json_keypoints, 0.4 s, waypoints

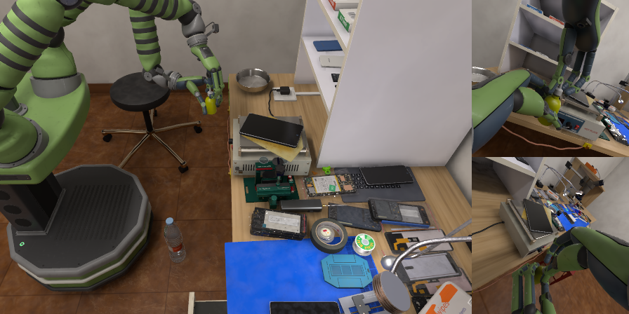R 653 16 919, -4 -7 -100, 52 -86 4, 26, tips 15 20 147, 23 61 143, 5 61 144. L 647 6 862, 51 -74 -45, -86 -40 -31, 36, tips 15 -17 148, 23 -68 144, 6 -68 144. Camera 709 -918 1560, 2 70 -72, 100 -3 1
{"right": {"points": [657.5, 24.3, 1038.6, 641.1, 35.4, 918.0, 664.8, -3.9, 920.0], "thumb": [14.8, 20.5, 146.7], "index": [23.5, 61.4, 143.2], "middle": [5.5, 61.5, 144.2]}, "left": {"points": [586.2, 94.2, 915.2, 623.0, -5.6, 852.9, 671.5, 17.2, 870.6], "thumb": [15.2, -16.8, 148.1], "index": [22.5, -68.0, 144.4], "middle": [5.7, -68.4, 144.4]}}

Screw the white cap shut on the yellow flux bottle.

{"right": {"points": [642.8, 22.2, 1038.6, 625.9, 15.9, 917.7, 671.9, 13.7, 920.2], "thumb": [15.0, 20.3, 146.6], "index": [23.5, 62.0, 143.2], "middle": [5.4, 61.4, 144.3]}, "left": {"points": [586.3, 94.0, 915.3, 628.9, -3.0, 855.0, 665.7, 14.3, 868.5], "thumb": [16.2, -32.8, 147.1], "index": [20.9, -52.1, 139.2], "middle": [6.3, -60.7, 141.0]}}
